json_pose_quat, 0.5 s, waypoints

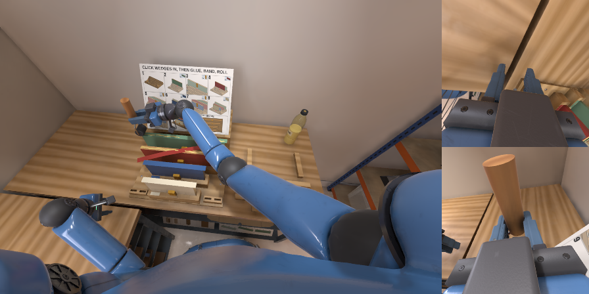R 655 274 250, 14 97 -20, 99 -14 0, 30. L 366 420 50, 34 0 -94, 94 0 34, 36. Base. Camera 103 -10 739, 58 -9 -81, -15 -99 0
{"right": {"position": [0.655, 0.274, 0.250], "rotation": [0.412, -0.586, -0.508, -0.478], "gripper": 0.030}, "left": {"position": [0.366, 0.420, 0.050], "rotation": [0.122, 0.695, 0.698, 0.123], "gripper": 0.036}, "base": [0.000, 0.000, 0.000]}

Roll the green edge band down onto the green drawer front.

{"right": {"position": [0.658, 0.273, 0.230], "rotation": [0.411, -0.587, -0.507, -0.480], "gripper": 0.000}, "left": {"position": [0.365, 0.419, 0.050]}}
